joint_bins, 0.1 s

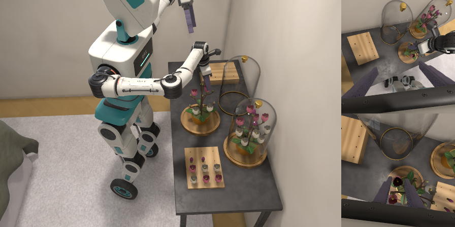R joints 95 -9 -91 78 -95 83 -123, 433 155 223, 19 11 -98, 52 -86 0, 39. L joints 116 92 -59 127 126 -108 63, 281 325 445, 33 -27 -90, 18 -92 34, 128. Torso joints 389. Base. Camera 677 -1008 1336, -24 61 -75, 93 36 -1

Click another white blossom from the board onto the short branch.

134 129 134 126 133 134 125 78 128 128 128 128 128 128 128 255 128 128 128 128
